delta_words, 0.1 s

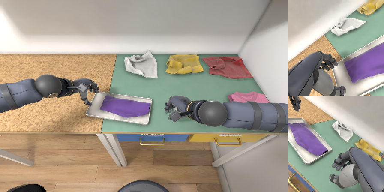R 108 514 304, -22 97 3, -25 -9 97, 17, tips 15 31 125, 21 63 126, 4 63 125, -13 63 122, -27 65 110. L -237 510 394, 14 99 1, -17 3 -98, 60, tips 15 -9 124, 21 -84 125, 4 -84 125, -13 -84 122, -28 -86 110. Base. Head 5 52. Camera 1401, 0 79 62, 100 0 0

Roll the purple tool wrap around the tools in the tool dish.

R right 0 close 1t500500500i500499500m500500500r500500500 L right 37 down 3 away 11 tipleft 2 open 1t500500500i500500500m500500500r500500500l500500500 B500500500
